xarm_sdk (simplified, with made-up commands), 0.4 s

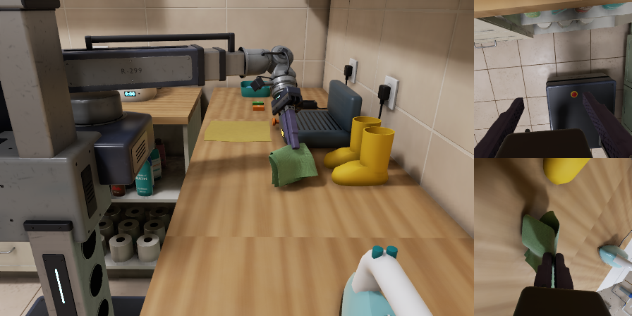R 35 -642 954, -68 -11 -73, -64 -41 65, 3. L 470 170 890, 0 0 -100, 0 -100 0, 80. Camera -774 -515 1260, 92 1 -39, 1 -100 0
right.set_servo_cartesian([35.4, -641.6, 954.0, 138.2, 12.0, -67.6])
right.set_gripper_position(37)
left.set_servo_cartesian([470.0, 170.4, 890.0, -179.9, 0.0, 0.0])
left.set_gripper_position(850)

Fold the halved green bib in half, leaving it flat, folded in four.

right.set_servo_cartesian([35.6, -641.1, 960.1, 135.8, 11.7, -68.1])
right.set_gripper_position(9)
left.set_servo_cartesian([469.8, 170.3, 890.0, -180.0, 0.0, 0.0])
